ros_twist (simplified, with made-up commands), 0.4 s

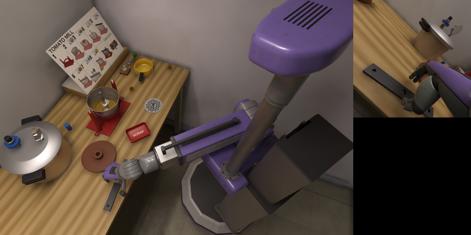R 219 611 49, 0 0 -100, 75 67 1, 50, tips 15 15 122, 24 80 123, 7 80 123, -9 31 78, -18 32 70. Base. Camera -187 559 1069, 45 -31 -84, -55 -84 2

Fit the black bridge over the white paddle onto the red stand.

twist: {linear: {x: -0.004, y: -0.010, z: -0.084}, angular: {x: 0.00, y: 0.00, z: 0.00}}
gripper: {position: 0.040}
thumb: {thumb_x: 0.000, thumb_y: 0.012, thumb_z: 0.000}
index: {index_x: 0.000, index_y: -0.015, index_z: 0.000}
middle: {middle_x: 0.000, middle_y: -0.010, middle_z: 0.000}
ring: {ring_x: 0.000, ring_y: 0.000, ring_z: 0.000}
little: {little_x: 0.000, little_y: 0.000, little_z: 0.000}
cmd_vel: {linear: {x: 0.000, y: 0.000}, angular: {z: 0.000}}
